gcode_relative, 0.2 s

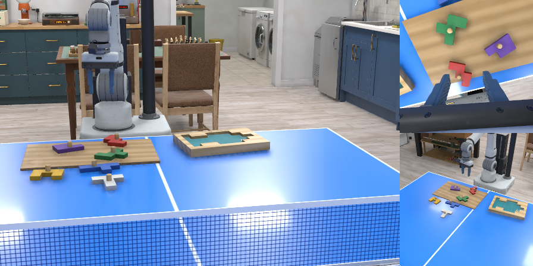R 429 -40 227, 0 0 -100, -16 -99 0, 54. Camera 2318 -30 581, -95 16 -26, 16 99 0

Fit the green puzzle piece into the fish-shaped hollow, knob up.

G91 G1 X27.2 Y9.4 Z-35.2 A-0.1 B0.2 C-6.2 S42.4
